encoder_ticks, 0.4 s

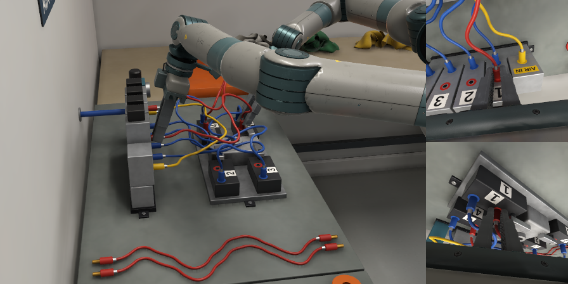R joints 69 77 -81 132 -115 52 -158, 524 -301 911, 47 35 -81, -62 78 -2, 13. L joints 96 0 -94 65 79 -84 73, 749 -68 992, 32 5 -95, -13 99 1, 13. Torso joints 682. Base. Camera 629 1043 1583, -1 -88 -48, -100 1 0
2838,2922,1125,3555,742,2636,253,13,3140,2051,973,2789,2949,1098,2882,13,682,0,0,2048

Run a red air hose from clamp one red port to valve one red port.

2840,2927,1128,3557,757,2638,247,0,3142,2056,981,2799,2954,1091,2888,0,682,1,0,2048
